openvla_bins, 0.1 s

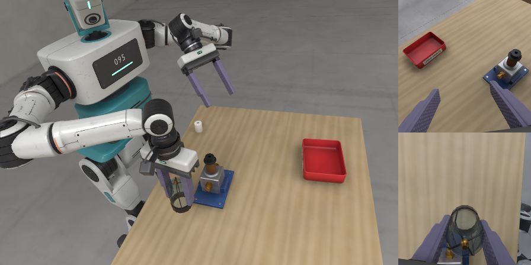R -51 166 730, 13 76 64, -88 -21 43, 52. L 67 -116 906, 49 87 6, -79 47 -41, 90. Base. Camera 713, -13 -77 -63

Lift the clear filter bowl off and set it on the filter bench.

130 142 138 132 155 153 79 128 128 128 128 128 128 179 128 128 128
